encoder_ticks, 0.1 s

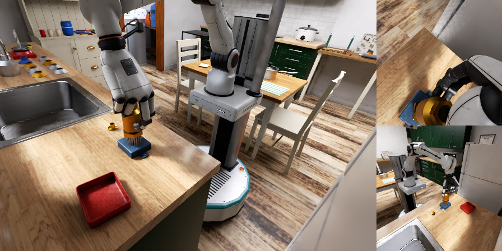R joints -3 33 71 -10 93 -123, 667 65 140, 1 -34 -94, -6 94 -34, 64, tips 22 24 177, 34 108 178, 9 110 178, -15 61 80, -31 59 72. Torso joints 534. Base. Camera 946 528 449, -65 -53 -55, -67 74 7
2018,2422,2854,1930,3106,652,64,22,24,177,34,108,178,9,110,178,-15,61,80,-31,59,72,534,0,0,2048

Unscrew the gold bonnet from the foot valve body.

2037,2378,2921,2005,2971,932,70,21,21,177,34,113,178,9,111,178,-15,60,87,-31,57,78,534,0,0,2048
